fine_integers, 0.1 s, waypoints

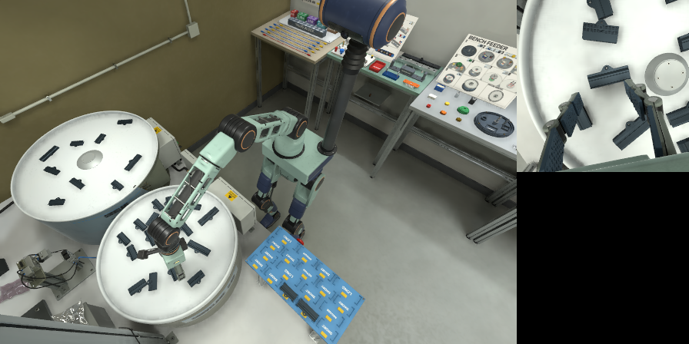R 708 42 60, 17 -4 -98, -21 -98 0, 73. Base. Camera 657 446 1011, -40 -41 -82, -70 72 -3
70812,4225,5965,30897,-3342,2715,7342,0,0,0

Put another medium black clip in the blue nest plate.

72203,2788,4465,30890,-3493,2627,9046,98,-56,-1
